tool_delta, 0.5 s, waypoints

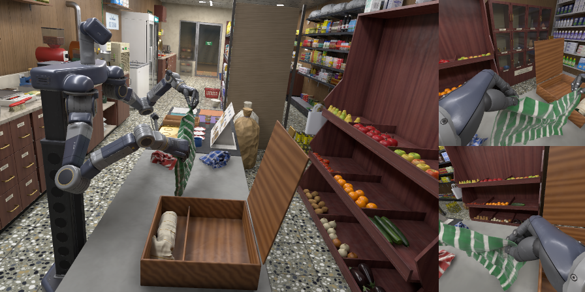R -122 472 1216, 6 68 73, 99 -12 3, 0, tips 15 38 125, 25 49 125, 3 47 125, -12 47 122, -28 49 109. L -121 338 1558, 11 74 -66, -93 30 18, 0, tips 13 -43 125, 21 -52 126, 4 -51 127, -13 -47 122, -28 -49 109. Base. Camera 745, 3 33 94, 100 -8 0

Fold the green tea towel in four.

R529506459501481487500t502523491i495488495m502495497r500499500l500500500 L491505493499496497501t504475490i499512495m500509496r500500500l500500500 B500500500
